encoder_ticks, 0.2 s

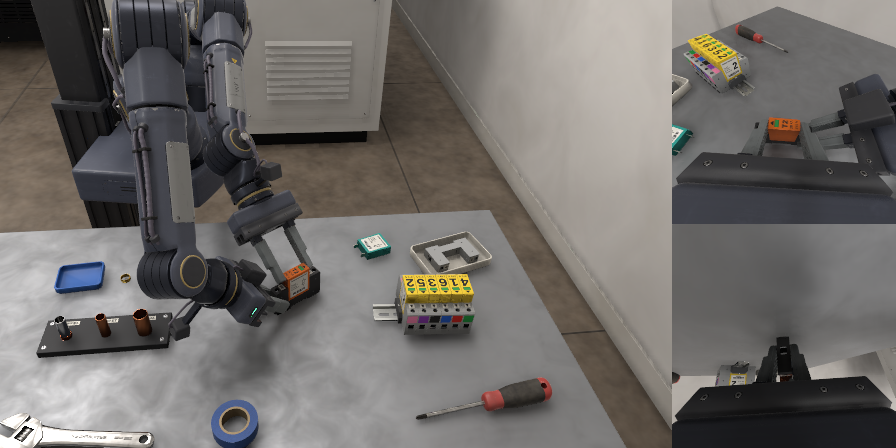R joints 53 35 -22 88 50 71 37, 342 -533 875, 52 48 -71, -68 74 0, 17. L joints -69 88 5 46 -67 29 -110, 365 -499 918, 54 -58 -61, -73 -68 -1, 44. Torso joints 512. Camera 444 -1119 1525, -1 77 -63, 100 5 4
2655,2443,1795,3049,2615,2856,2471,17,1263,3049,2102,2567,1284,2379,797,44,512

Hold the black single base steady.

2654,2442,1795,3050,2613,2857,2471,0,1276,3052,2138,2547,1312,2410,738,34,511
